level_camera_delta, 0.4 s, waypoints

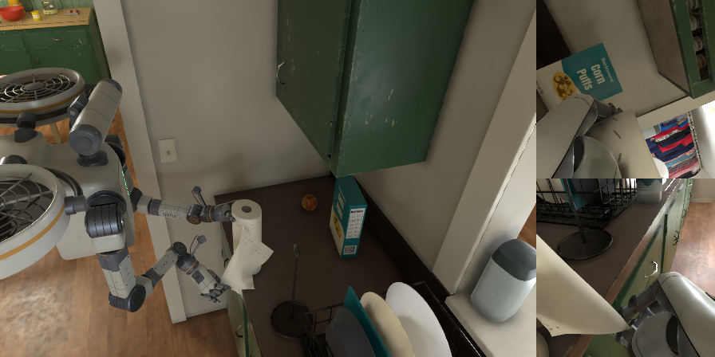R -150 1175 900, 61 75 26, 39 0 -92, 0, tips 18 45 121, 23 56 127, 4 41 123, -12 46 122, -28 88 110. L -74 930 1031, 60 -32 -73, -78 -3 -63, 90, tips 14 7 123, 21 -101 126, 4 -95 127, -13 -97 123, -29 -105 101. Camera 2107, 0 60 80, 100 -1 0

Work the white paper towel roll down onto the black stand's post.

R488500499500500501500t501517490i495475489m501497498r500501500l500501500 L498499500499500501485t504479502i498509502m500514500r500502500l500500500
